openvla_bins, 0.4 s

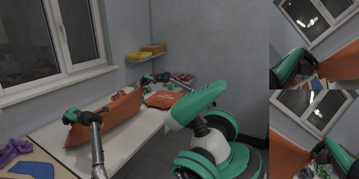R 63 -36 1307, -43 62 66, -66 -71 24, 0, tips 16 47 122, 20 57 126, 4 53 124, -12 49 122, -28 50 109. L -322 168 859, -45 63 64, 66 71 -24, 0, tips 18 -44 123, 23 -57 126, 4 -55 125, -12 -49 122, -28 -51 109. Base. Camera 1442, -9 -93 -35

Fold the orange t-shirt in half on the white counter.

158 162 118 118 133 116 0 128 128 128 128 128 128 128 128 128 128 128 128 128 128 128 158 162 118 119 134 117 0 128 128 128 128 128 128 128 128 128 128 128 128 128 128 128 128 128 128
